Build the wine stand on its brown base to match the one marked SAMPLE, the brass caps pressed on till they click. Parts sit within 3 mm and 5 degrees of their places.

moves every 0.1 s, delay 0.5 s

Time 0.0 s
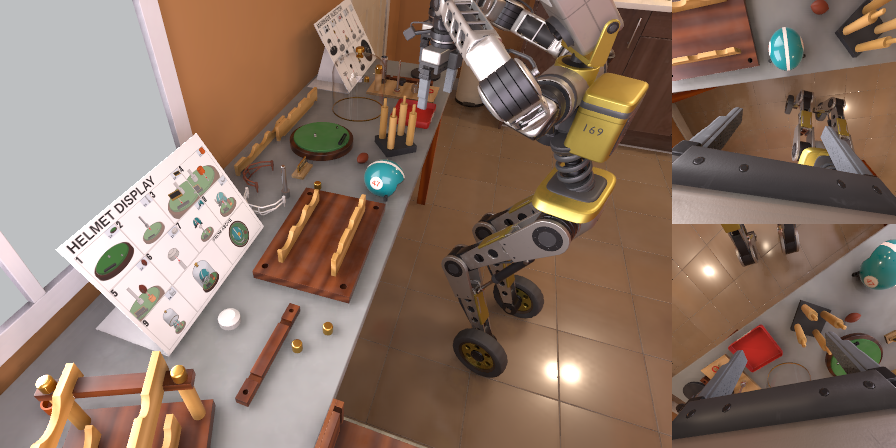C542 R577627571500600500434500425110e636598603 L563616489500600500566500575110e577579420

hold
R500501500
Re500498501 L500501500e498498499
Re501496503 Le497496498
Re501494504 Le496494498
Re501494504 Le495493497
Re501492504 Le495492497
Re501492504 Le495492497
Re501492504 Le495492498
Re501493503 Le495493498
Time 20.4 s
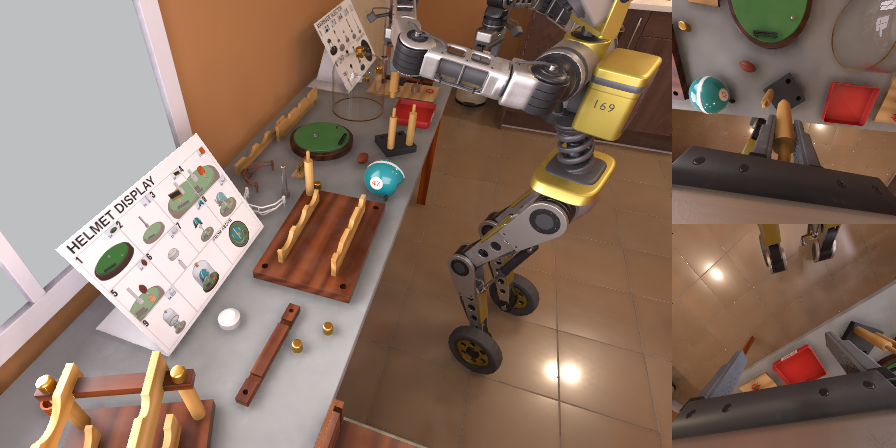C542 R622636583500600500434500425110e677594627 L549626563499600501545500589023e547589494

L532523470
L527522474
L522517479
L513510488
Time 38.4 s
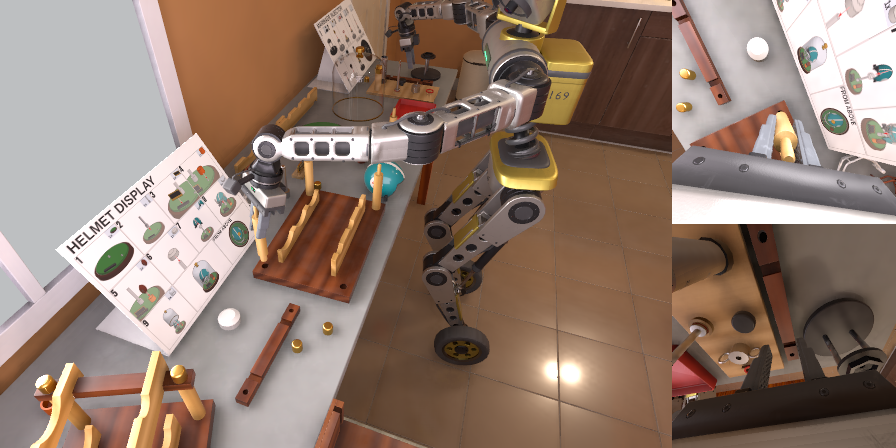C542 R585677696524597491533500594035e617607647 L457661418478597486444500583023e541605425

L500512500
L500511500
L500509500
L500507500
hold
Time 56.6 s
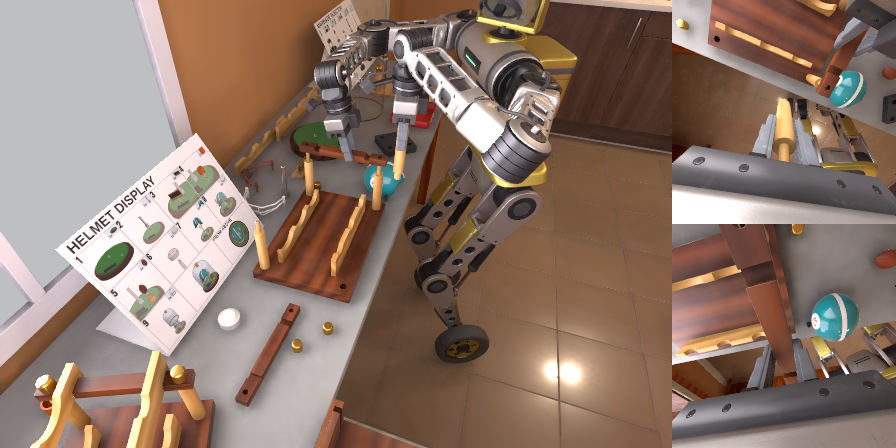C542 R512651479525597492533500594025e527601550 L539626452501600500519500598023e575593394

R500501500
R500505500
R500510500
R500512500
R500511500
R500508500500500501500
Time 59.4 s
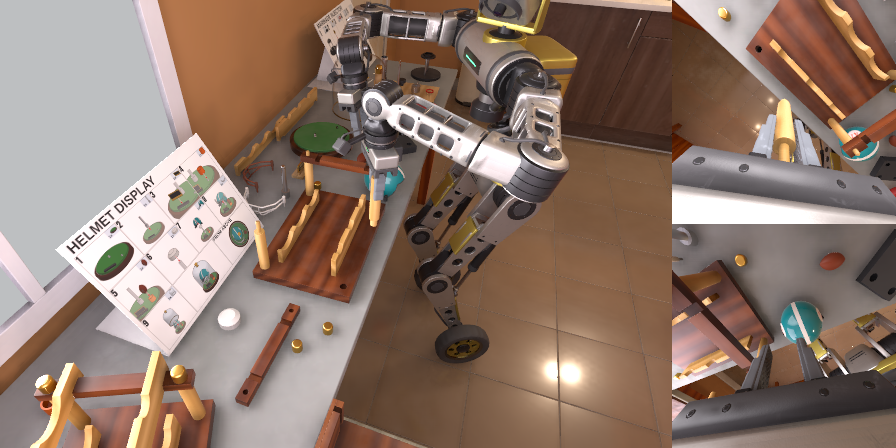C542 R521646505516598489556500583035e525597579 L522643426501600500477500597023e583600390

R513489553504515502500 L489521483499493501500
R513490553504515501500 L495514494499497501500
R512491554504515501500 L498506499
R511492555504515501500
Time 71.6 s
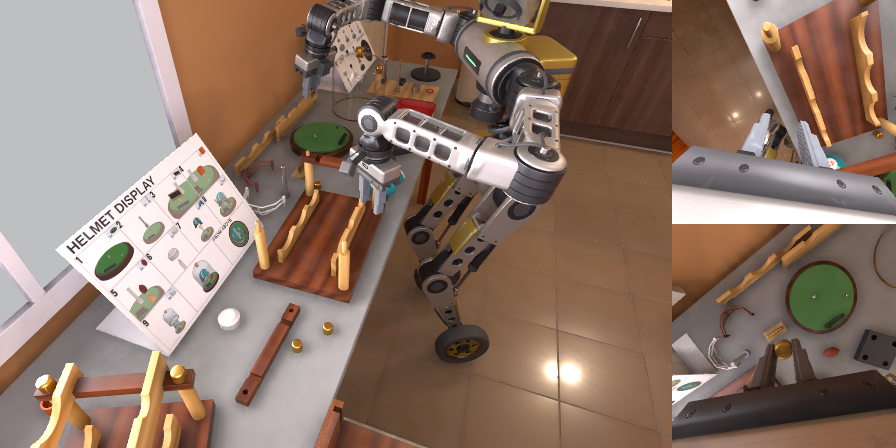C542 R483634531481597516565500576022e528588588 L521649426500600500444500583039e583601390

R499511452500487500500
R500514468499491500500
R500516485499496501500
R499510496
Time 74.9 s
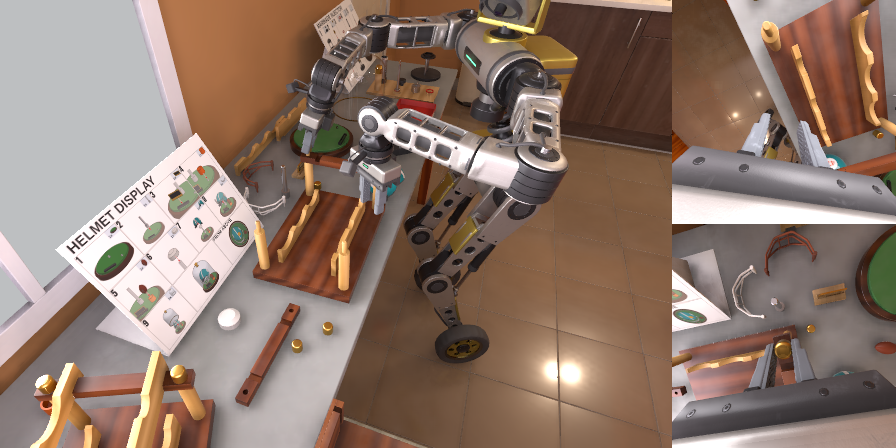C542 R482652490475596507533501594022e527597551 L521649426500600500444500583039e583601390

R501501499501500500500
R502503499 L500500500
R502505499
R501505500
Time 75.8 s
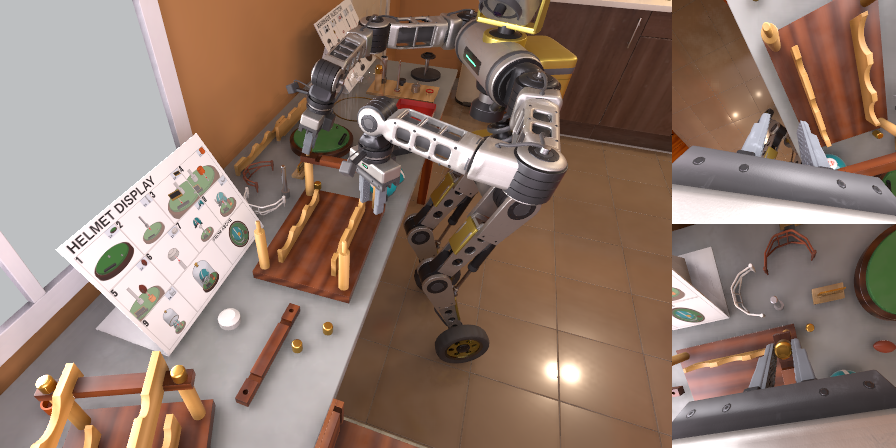C542 R483652490475597508533500594022e527597550 L521649426500600500444500583039e583601390

R500502500
R500505500
R500508500
R500507500
hold
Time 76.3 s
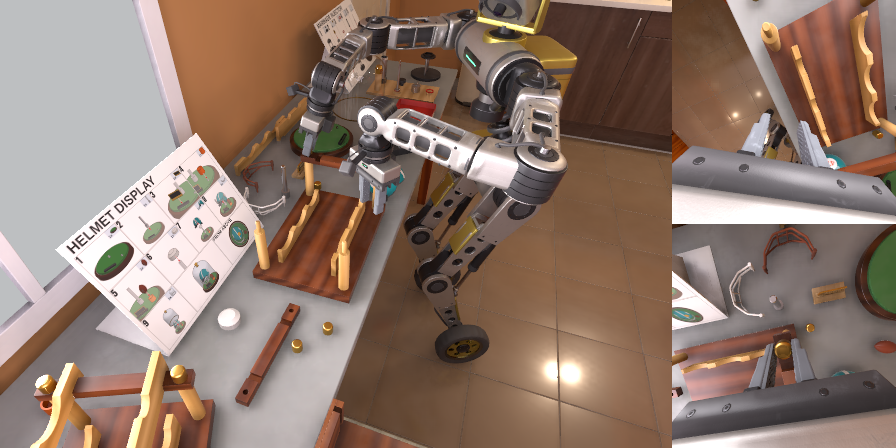C542 R483653490475597508533500594022e527598550 L521649426500600500444500583039e583601390

R500506501
hold
hold
R501504501
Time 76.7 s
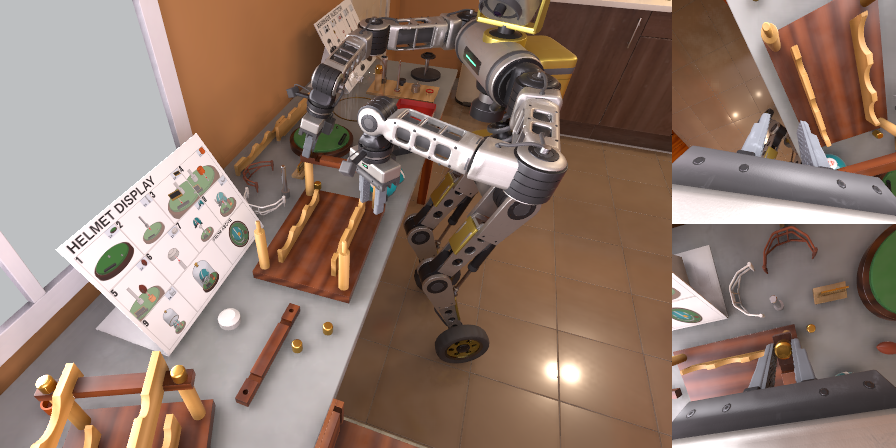C542 R483655490475596508533501594022e527599550 L521649426500600500444500583039e583601390

R501501500
R500499500
R500497500
R501496501
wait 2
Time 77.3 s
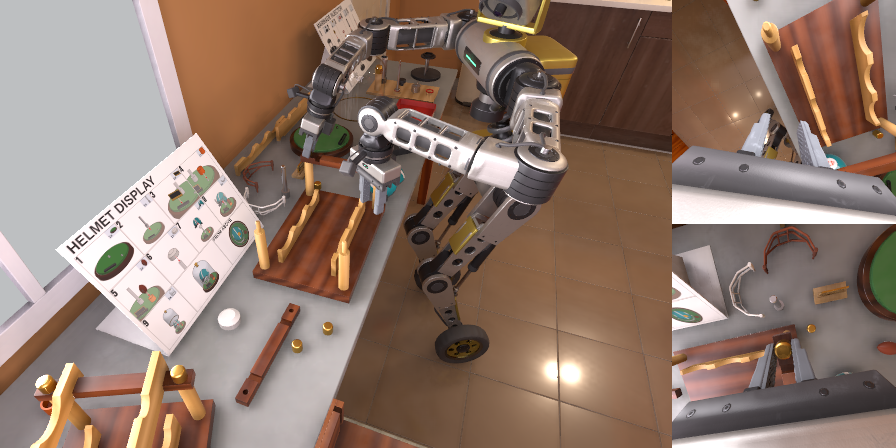C542 R483655490474596508533501594022e527599550 L521649426500600500444500583039e583601390

R500499500
hold
hold
R500502500
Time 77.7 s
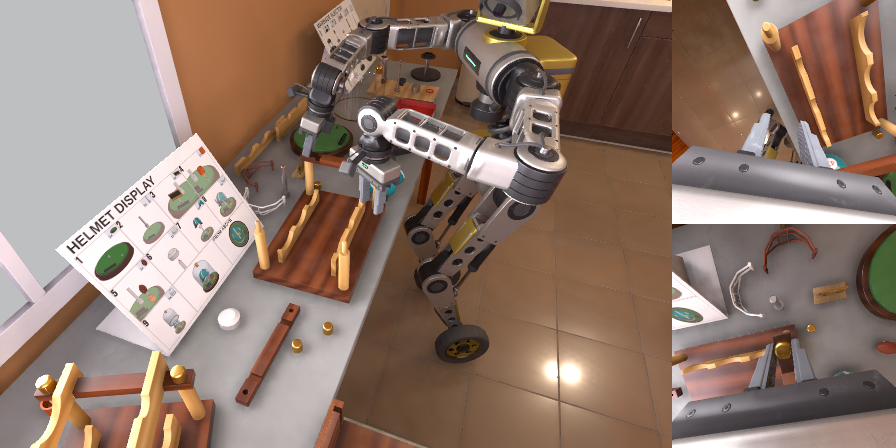C542 R483654490475596508533501594022e527598550 L521649426500600500444500583039e583601390

R500504500500500500516
hold
hold
hold
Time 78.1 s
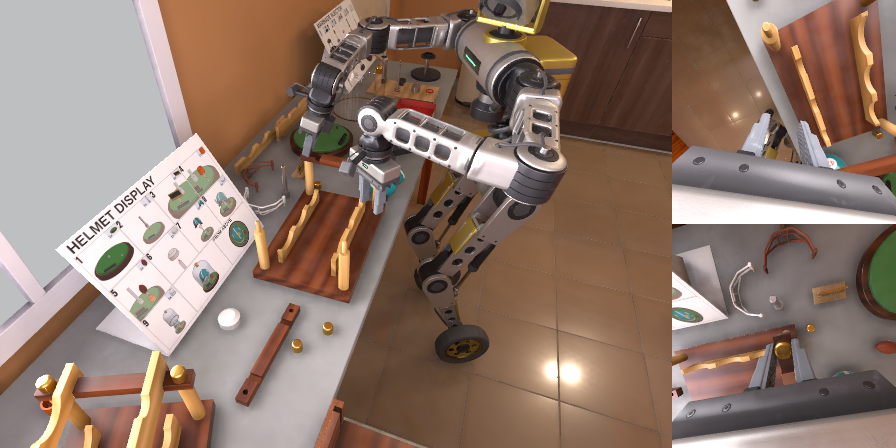C542 R483654490475597508533500594022e527598550 L521649426500600500444500583039e583601390

R501498500
R501488501
R501477503 L499500503
R504472514 L493499516499499501500
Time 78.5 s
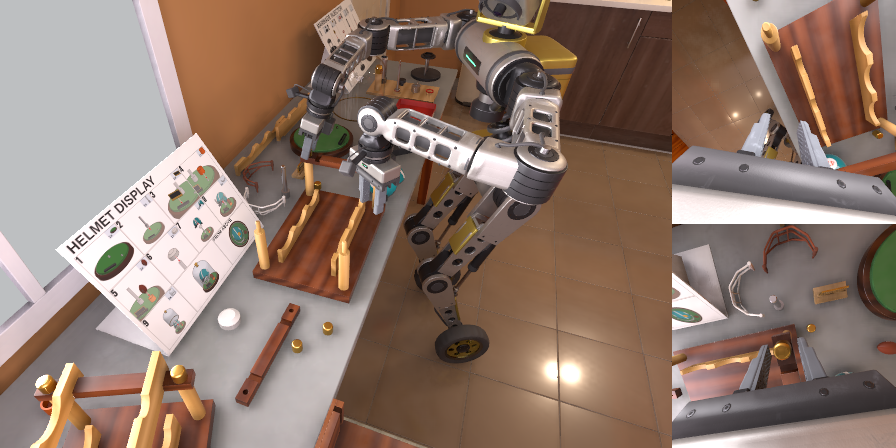C542 R483655490475597508533501594038e527599550 L521649426500600500444500583039e583601390

R508475527 L486499531498497502500
R511483539 L481499542497496503500
R513491545e496490549 L480499546497496504500
R514495548 L480498547497496504500
R515496548 L480498546497495503500e461495528
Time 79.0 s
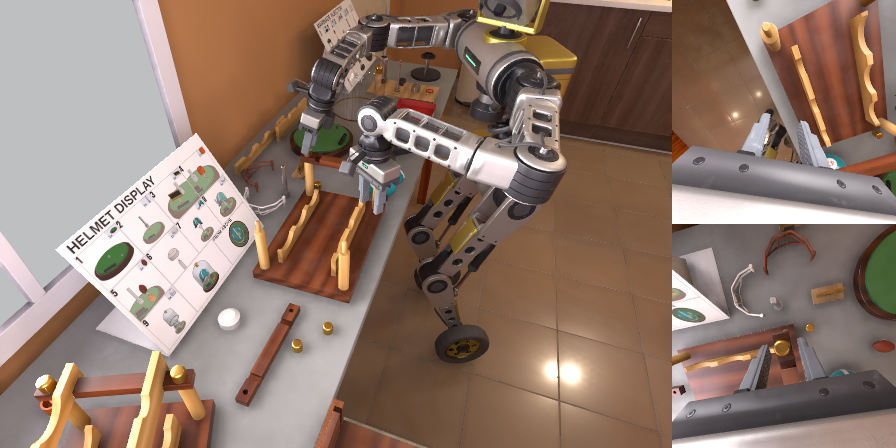C542 R483650490475597508533501594038e527596551 L521649426500600500444500583039e583601390

R515496548 L479498547497495503500e463493530
R515496548501500499500 L479499547497496504500
R515496548 L480499547497496504500
R514496548 L480499546497496504500
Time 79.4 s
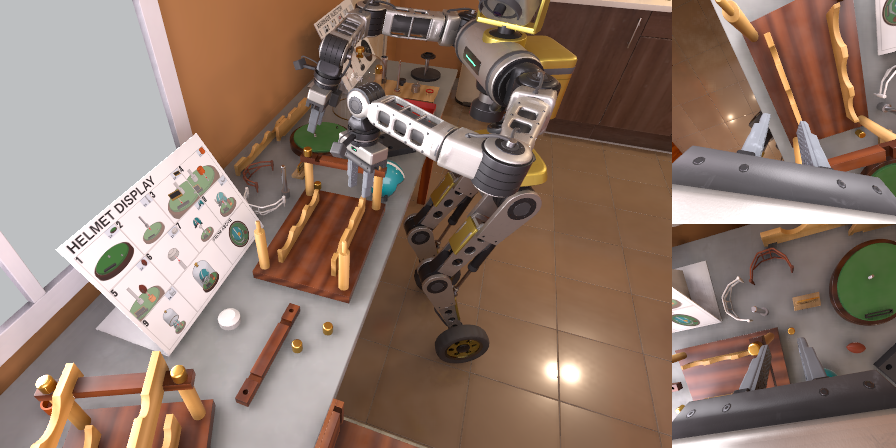C542 R488642505475596508533501594038e525591569 L514648443496600496440501580039e569601397

R514495548 L480498546497496504500
R515495548 L480498546497495504500
R515495548 L480498546497495504500
R514496547 L480501546497496504500
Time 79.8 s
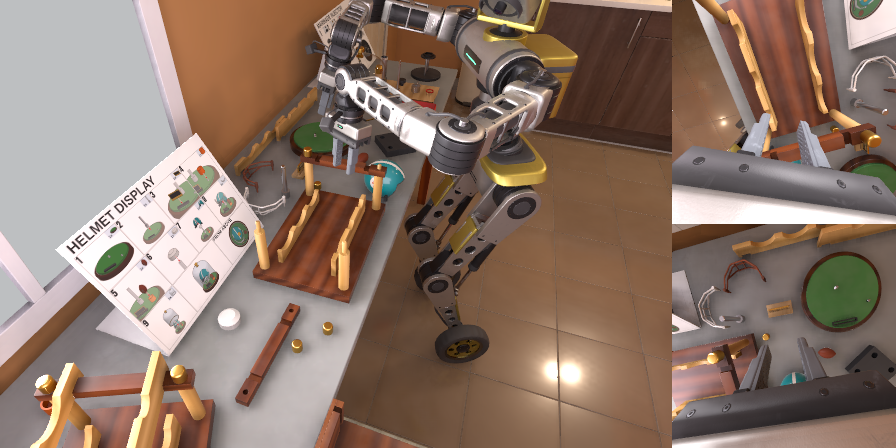C542 R494640526475596508533501595038e528589590 L505647463492599491434501575039e553599410

R513496543 L481511543498496503500
R511496536 L483522537498497503500
R506498521 L489536524499498502500
R502500507 L495546512
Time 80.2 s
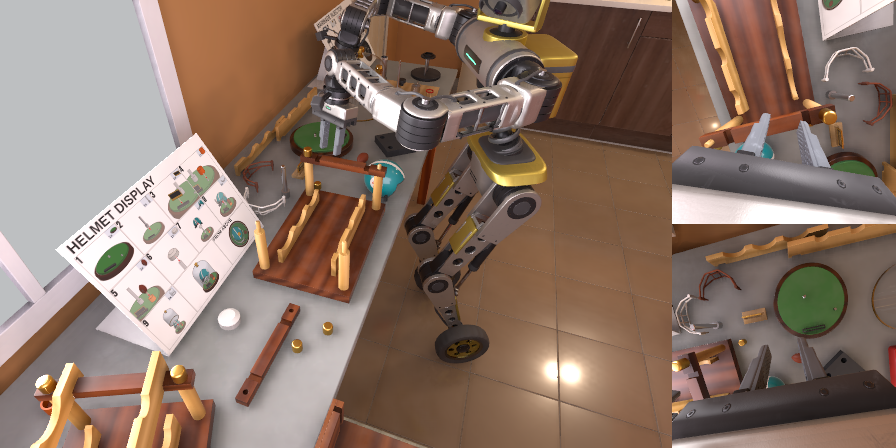C542 R501638546475596508533500595038e537589610 L497647483488598486429501570039e540598429

L498552503
L499550500
R500500500 L500541500
L500529500
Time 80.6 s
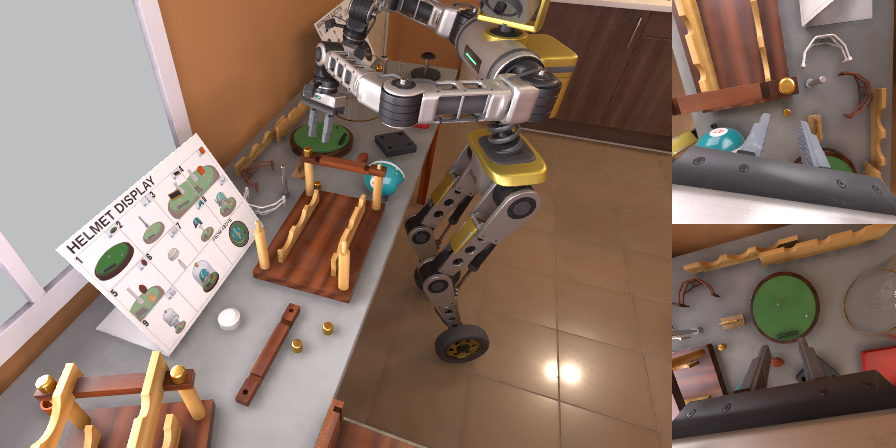C542 R507636564475596508533500595038e549591625 L489651502484597481425501566039e534599450

L500516500
hold
hold
hold
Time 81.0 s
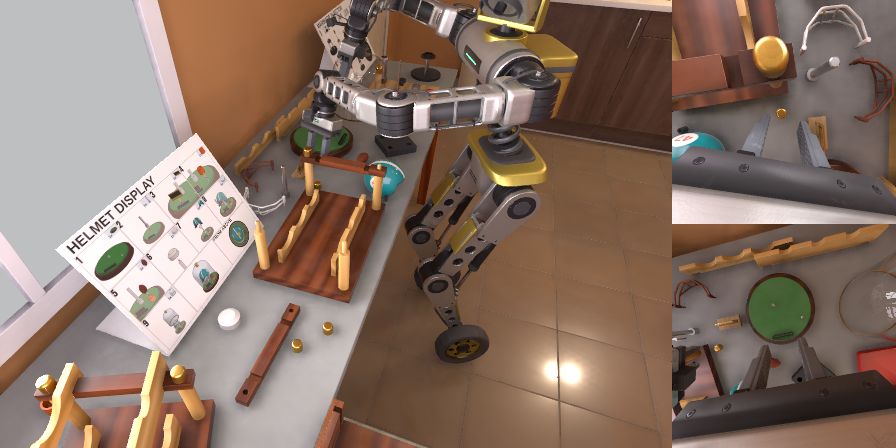C542 R507636566475597509533500594038e550591627 L488672505484597480424501565039e534609455

L500512498500500501500
L500525496
R500500500 L501530497
L500526499
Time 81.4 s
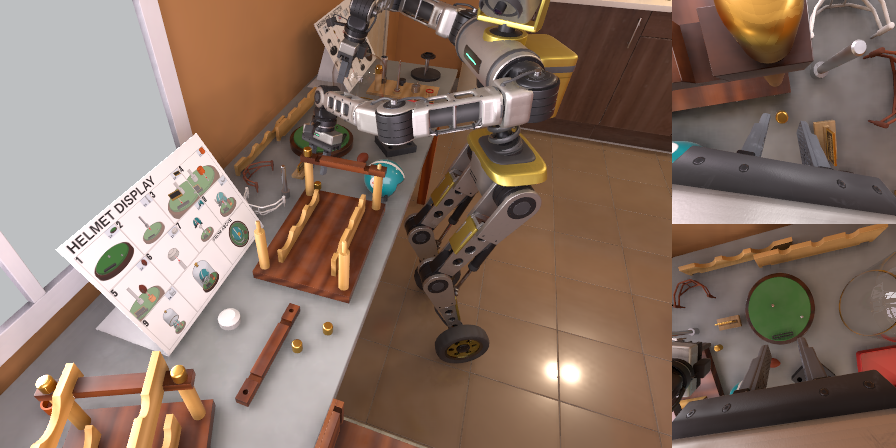C542 R507636566475597509533500594038e550591627 L488680505484597480424500565039e535613456

L500520500
L500513500
L500507501
L500502500
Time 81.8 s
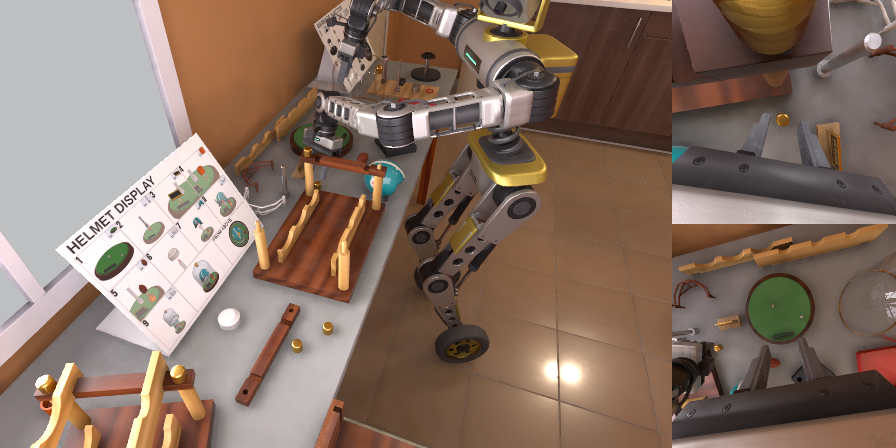C542 R507636566475597509533500594038e550591627 L488685504483597480424500565039e535616456

hold
hold
L500499499500500500461
hold
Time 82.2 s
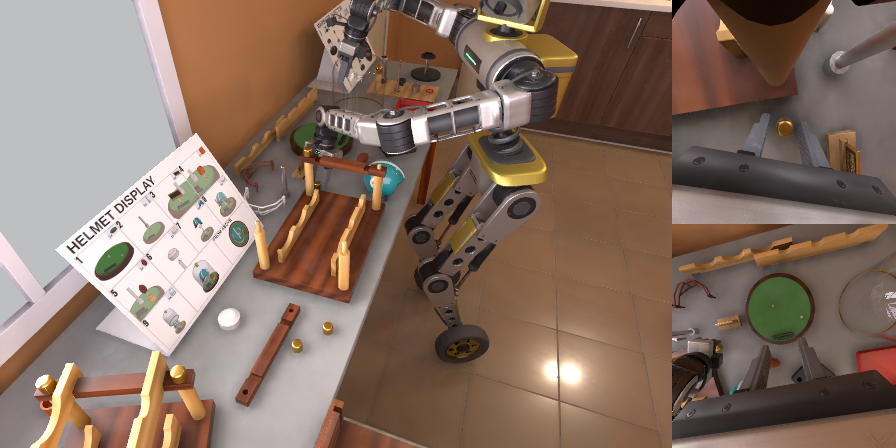C542 R507636566475597509533500594038e550591627 L488694504483597481424500565039e536620458

L500500500
hold
hold
hold
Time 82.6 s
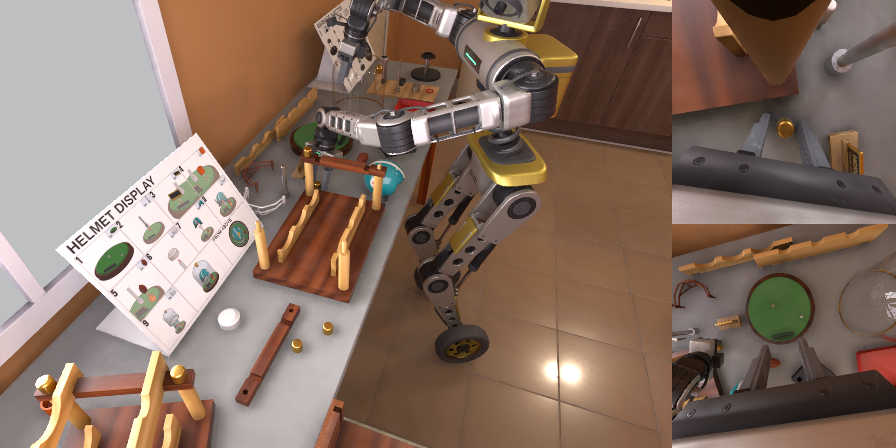C542 R507636566475597509533500594038e550591627 L488695504483597481424500565039e536621458

R494505507499506500500 L500486500
R488509514498513499500 L500471500
R485512518498516499500 L499461500
R484513518497517499500 L500458501
R484513519497518499500 L500457500
R484512519497518499500 L501457500
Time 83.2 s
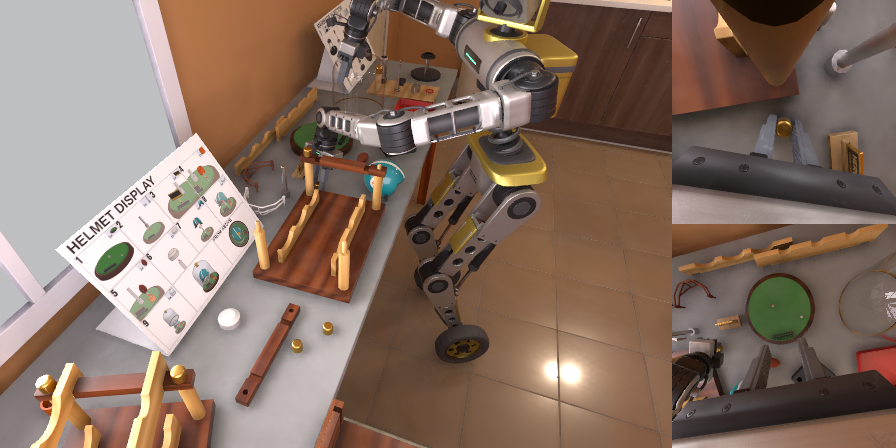C542 R507636566475597509533500594038e550591627 L488694504483597480424500565022e536620458

R484512519497517499500 L504458497
R485513518497517499500 L508460494499500500500
R484513518497517499500 L516463488499502500500
R484512518498517499500 L524467483500505500500
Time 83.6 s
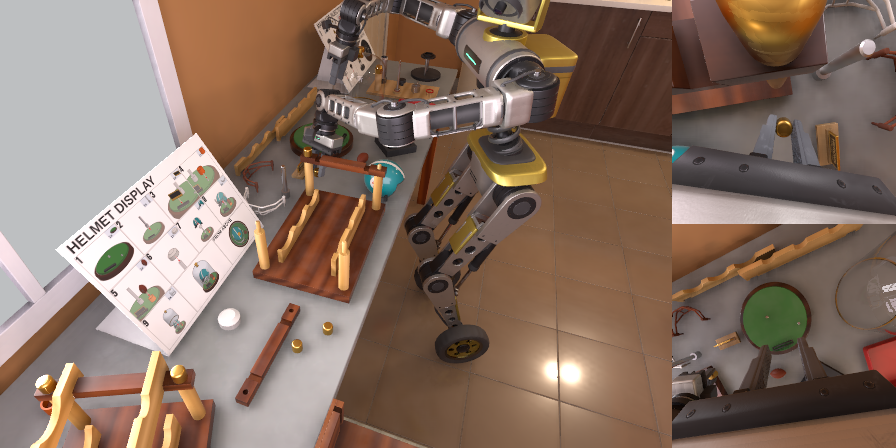C542 R501640573479597510553502585038e552594628 L488680504483597481424499565022e535613454

R484512518498517499500 L531474477500506499500
R484512517497517499500 L536482472500507499500
R484513518497517499500 L539488471500507499500
R485512518497518499500 L540490470500507499500
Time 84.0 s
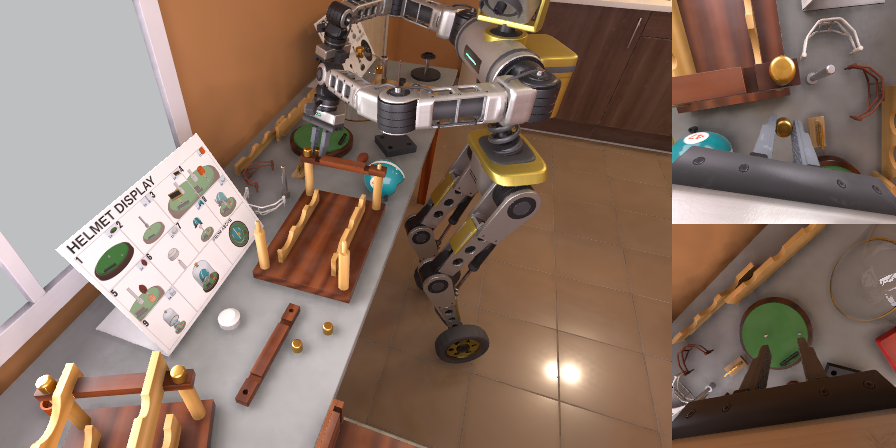C542 R495646581484598511573505568038e552596629 L489661503482596480424499566022e534603451

R485512518497518499500 L540491470499507499500
R484512517497517499500 L540491470499507500500
R484512518498517499500 L539492472500507499500
R484512518498517499500e492500493 L535494474500506499500
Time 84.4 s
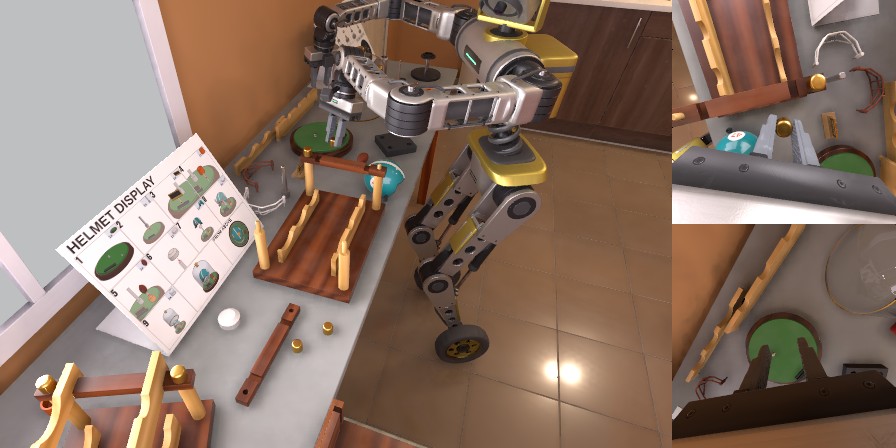C542 R488651589489599510588505547038e551598628 L502650493480596482431499572022e538597435

R484512517497517499500e491501491 L523502483500504499500
R483512518497517499500 L511510492500502499500
R483513518497517499500 L504510498
R483513518498517499500
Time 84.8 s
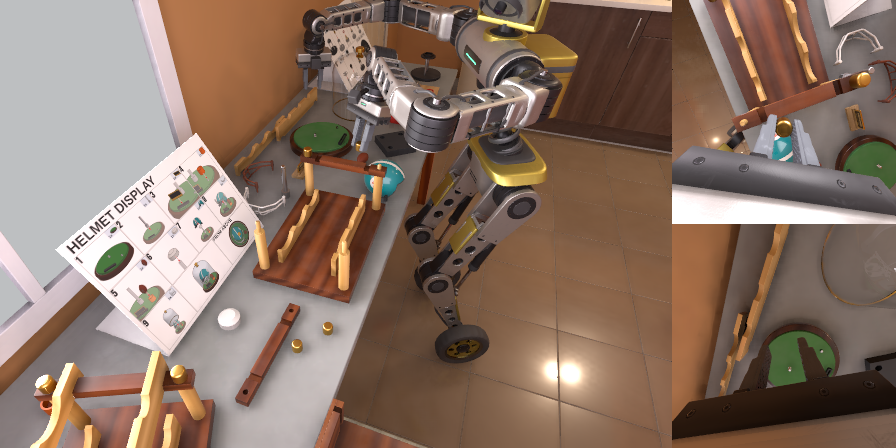C542 R481657597493599508597505522038e549601626 L519645480478596484439499579022e546595419

R484512517498517499500
R485513516497517499500
R490516512498512500500
R494517507500506500500
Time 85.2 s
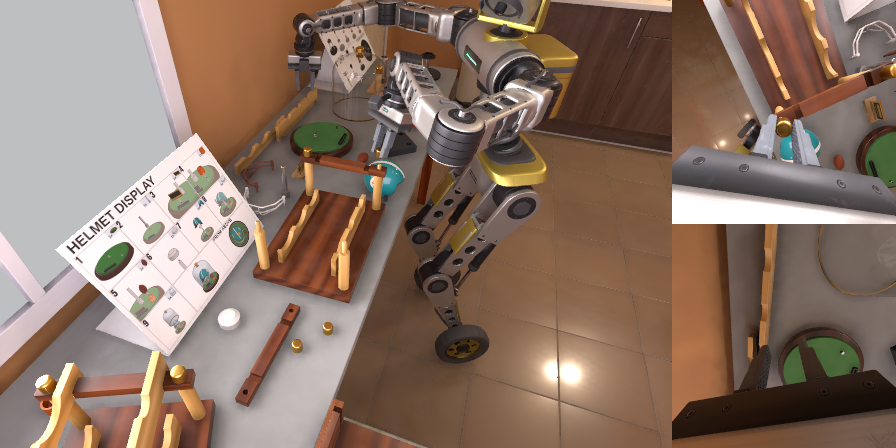C542 R474662605497600505600503496038e545602622 L529646473478596486444500583022e554596409

R497511504
R499504501500501500500
hold
hold
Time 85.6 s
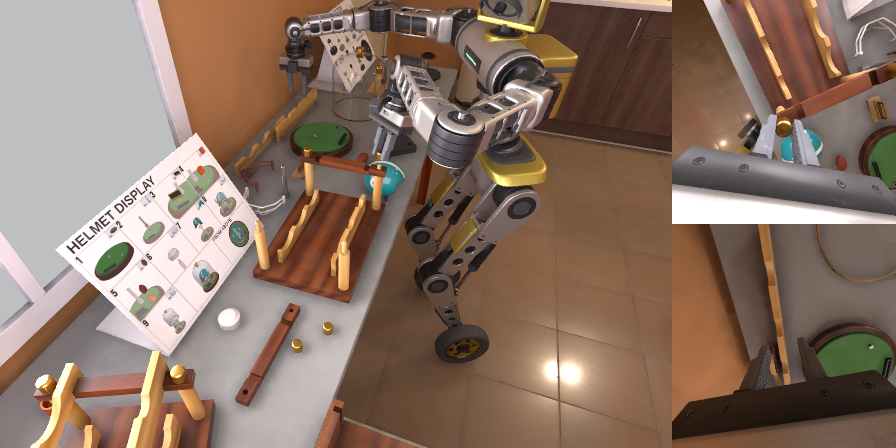C542 R467668612500600501596500470038e539605615 L529647472478597485444500583022e554596409

L500505500
L500510501
L500511501
L500510501
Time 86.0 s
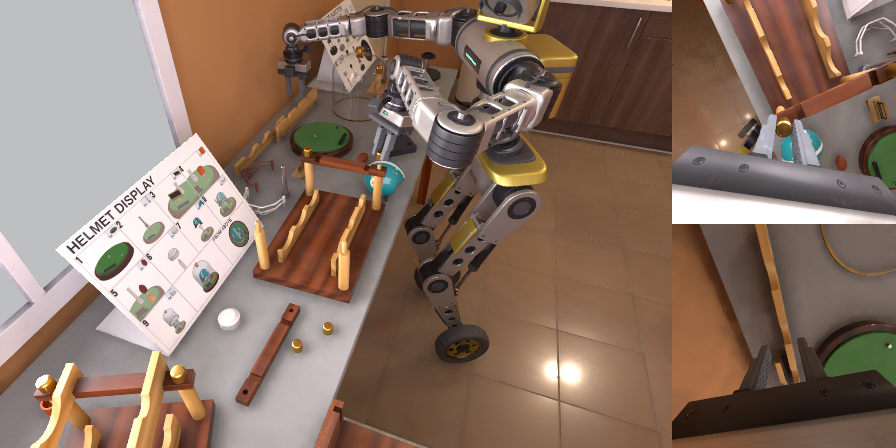C542 R466672614500600501594500465038e537608612 L529647472478597486444500583022e554596409

L500508500
L500507500
hold
hold
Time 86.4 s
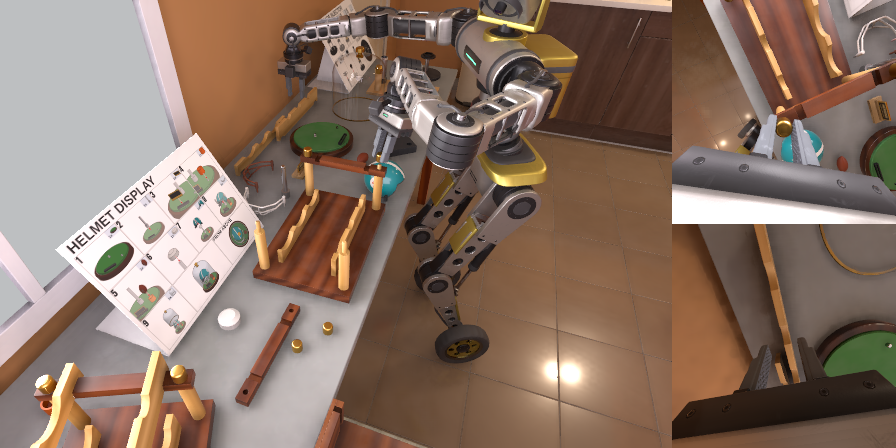C542 R466672614500600500594500465038e537608612 L529649473478597485444500583022e554597410

hold
L500503500
L500506500
L500507500
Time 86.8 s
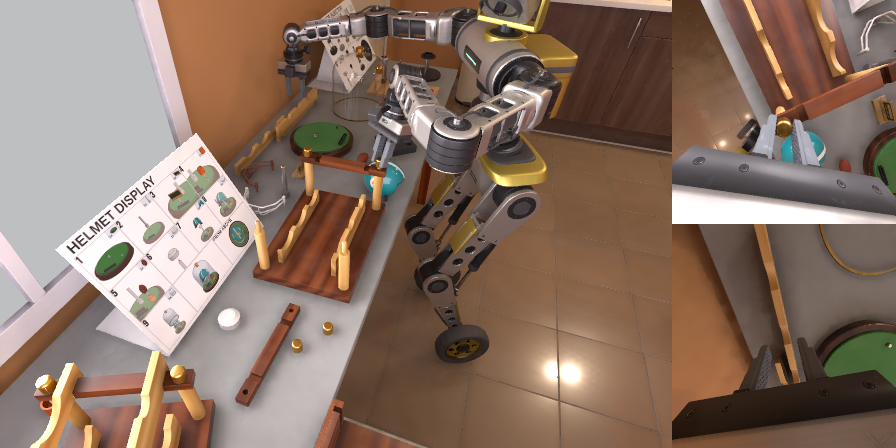C542 R466672614500600500594500465038e537608612 L529653473478597486444500583022e553599410

L500506500
L501506500
hold
hold
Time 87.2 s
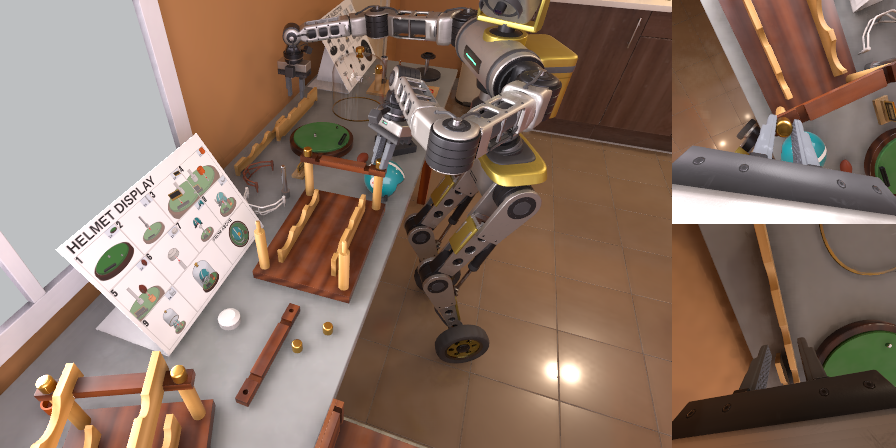C542 R466672614500600500594500465038e537608612 L529654473478597485444500583022e553600410

L500504500
L500501500
L500499500
L501497500
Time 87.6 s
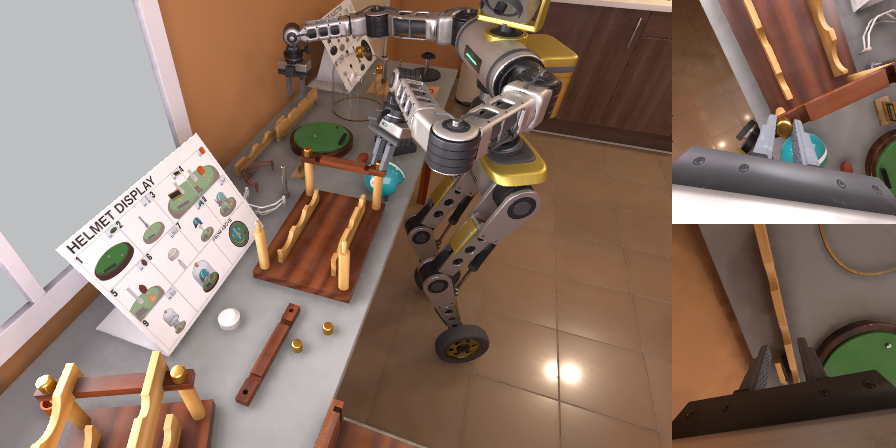C542 R466672614500600500594500465038e537608612 L529654473478596485444500583022e553600410

hold
L500498500
hold
L500499500
R500502500
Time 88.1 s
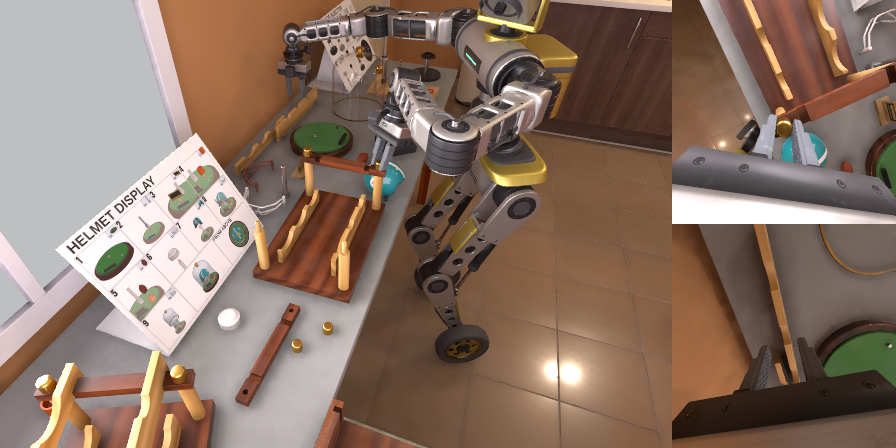C542 R466672614500600500594500465038e537608612 L529654473478596485444500583022e553600410

R501513500 L500501500
R501526499 L500504500500500500516
R501533499
R501535499499500501500
R501530500
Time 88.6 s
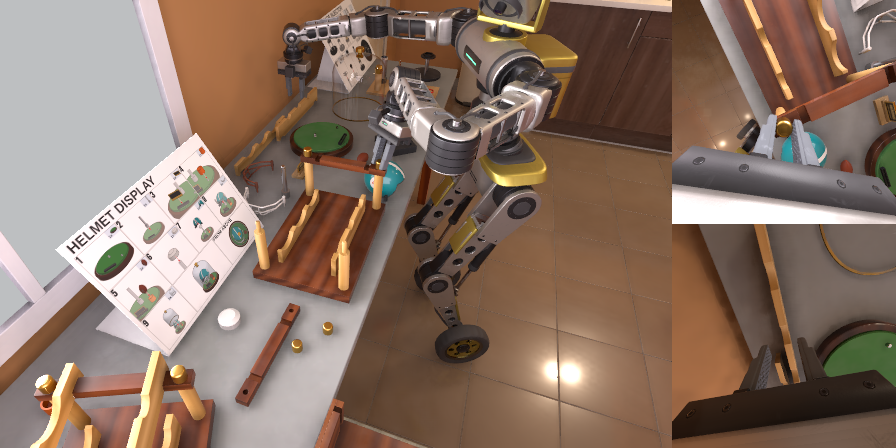C542 R466672614500600500594500465038e537608612 L529654473478597485444500583022e553600410

R500524500
R500518500
R500513500501500500500
R500506500
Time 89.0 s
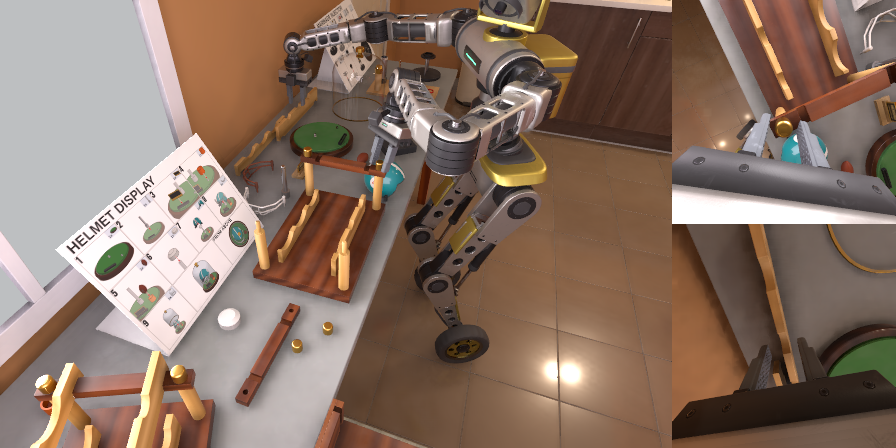C542 R466682614500600500594500465038e536612610 L529655473478596485444500583038e553600410

hold
hold
hold
hold
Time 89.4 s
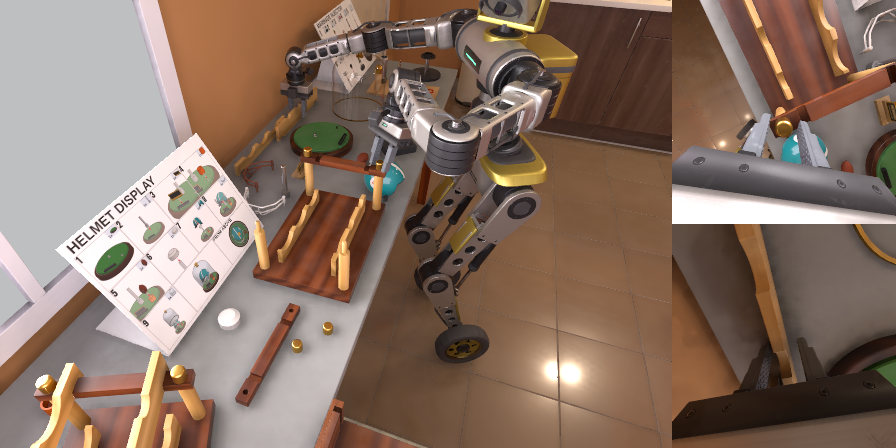C542 R466693614499600499594500465038e535618606 L529655473478597485444500583038e553600410

R500500500500500500462
hold
hold
hold
hold
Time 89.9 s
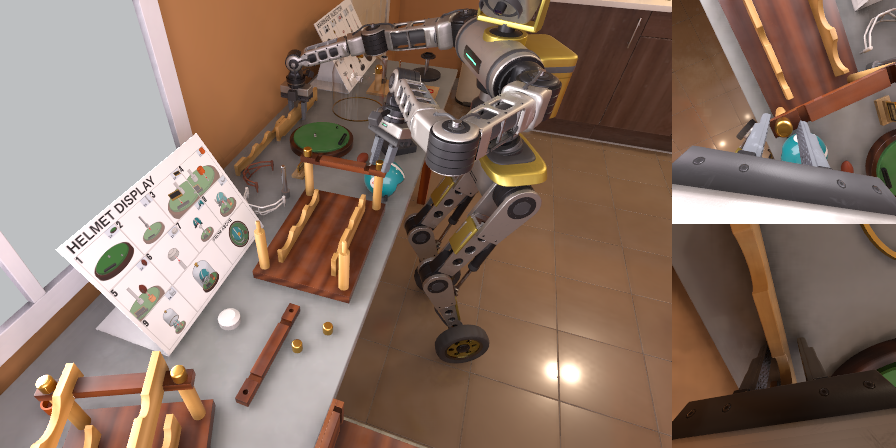C542 R466694614500600500594500465038e535619604 L529655473478597485444500583038e553600410

hold
R500486500 L500488500
R501472500500499500500 L498476497
R506462498500496500500 L492476485
R513460493499492500500 L486484471
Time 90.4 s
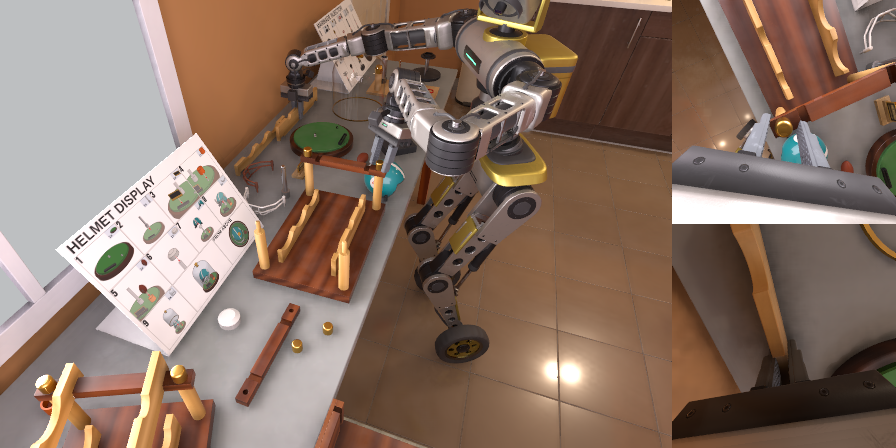C542 R466694614500600500593500464012e535619604 L529655473478597485444500583038e553600410

R521461488499488500500 L481495461
R527464484500484500500 L479504459
R530466483500482499500 L481508463
R531466483499481499500 L484506471
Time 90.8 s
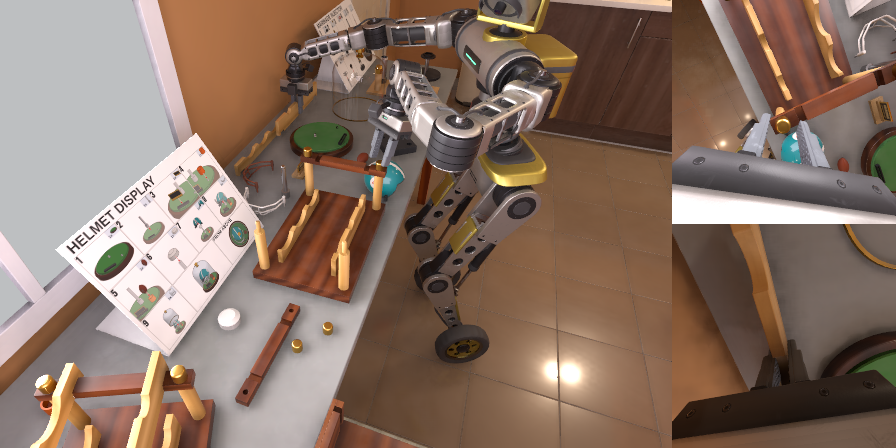C542 R467687614499600501594501466012e536615608 L529648472478596486444500583038e554598409

R531466483499481499500 L491503484
R531466483500481499500 L497501495
R530466483500481499500
R530465483499481500500
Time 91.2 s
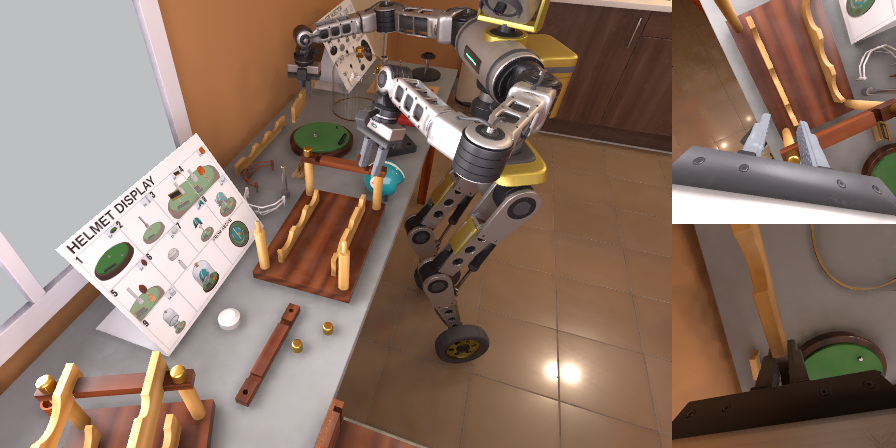C542 R476670608499600501599501485012e545607622 L520647456478597486444500583038e564598400

R530465483499481500500 L501500500
R530466483500482499500
R528469484500483499500
R523474486499485499500
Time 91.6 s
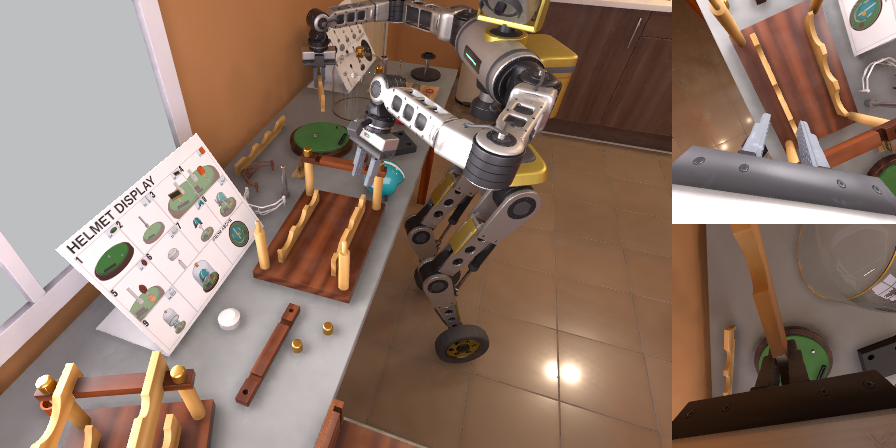C542 R489656601499600501599501513012e554601631 L517648450478597486444500583038e568599397

R514484492499491499500
hold
hold
hold
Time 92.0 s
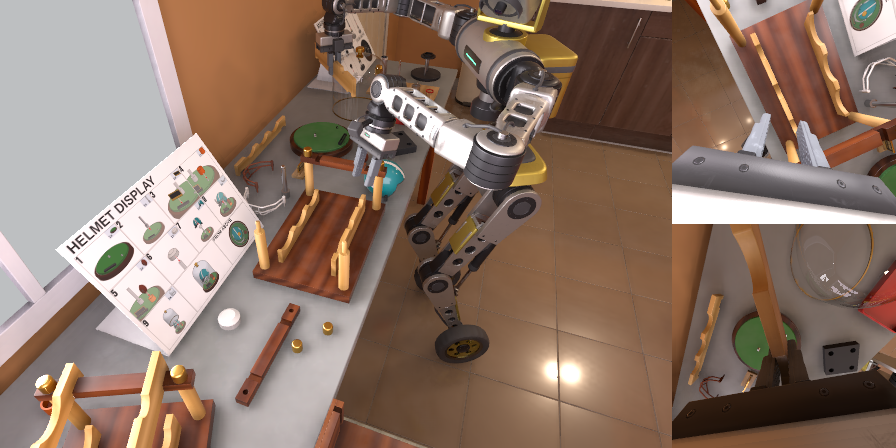C542 R502642594499600500592501539012e560598635 L517648450478597485444500583038e568599397

hold
B495500507
B486500519
B477499532
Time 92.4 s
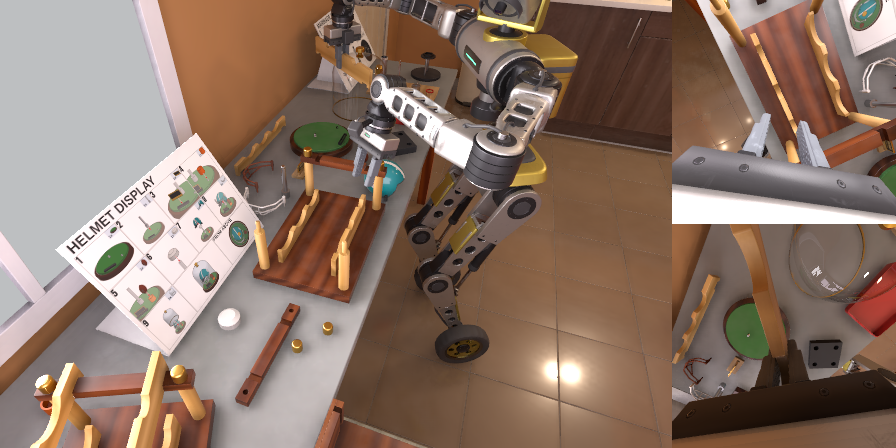C542 R507636591500600499587501549012e562596636 L517648450478597485444500583038e568599397

R502498499 L502499499 B468499544
R500499499 L501500499 B460498555
B454497564
B450497571
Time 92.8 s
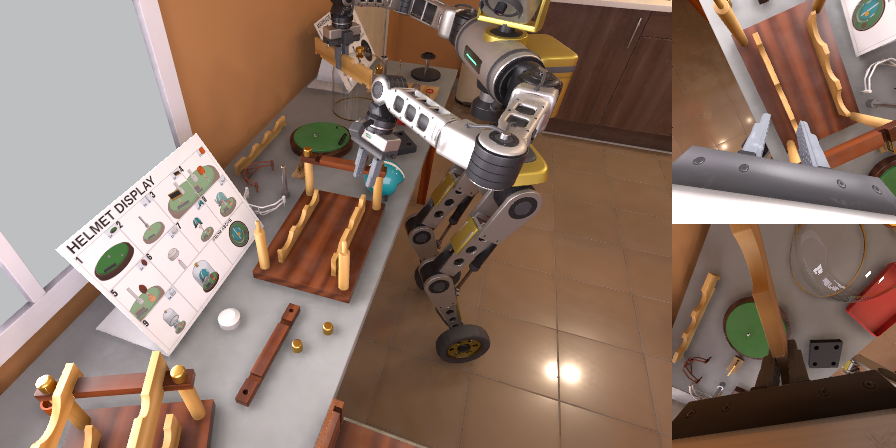C542 R507637590500600499587500550012e562596635 L519648449479597485443500582038e570599397

R500499500500500501500 L501499500 B448497575
B447496575
B448496574
B451497570
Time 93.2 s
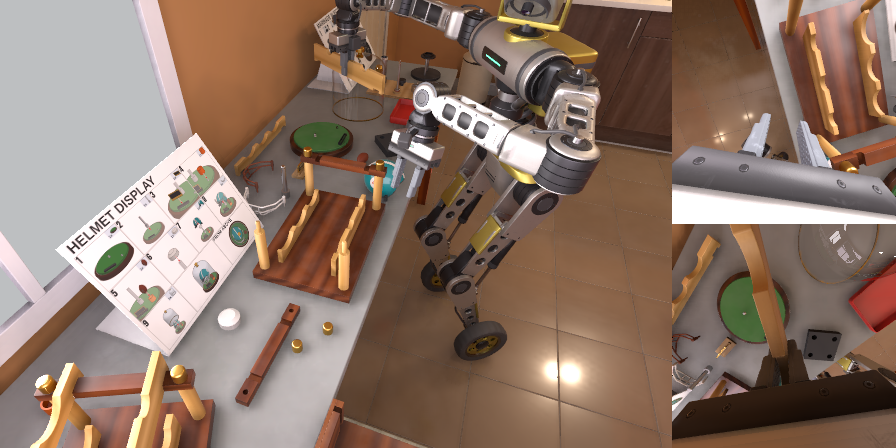C542 R512636575500600499579500562012e560596629 L544648437481597482432500573038e598599394

B455497564
L499501500 B461498555
B468498545
B477499533
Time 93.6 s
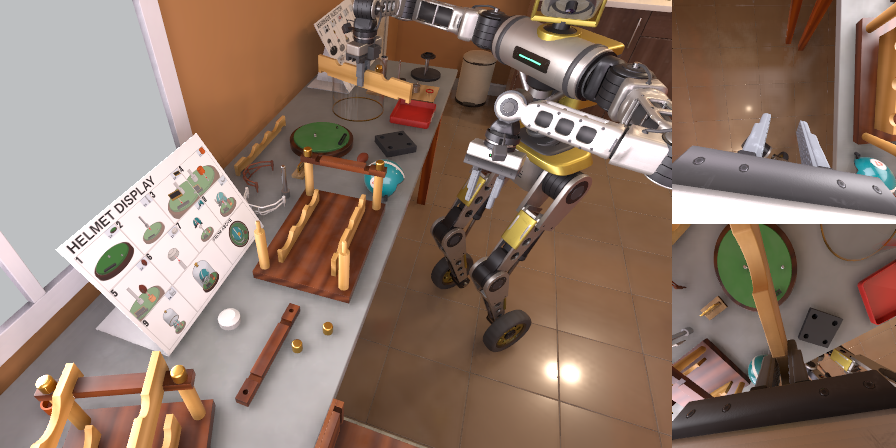C542 R524636555499600499563501578012e559596618 L587648428485597479417500556038e648599397

R499501501 B487500520
L498500500
B508500500
B521500499
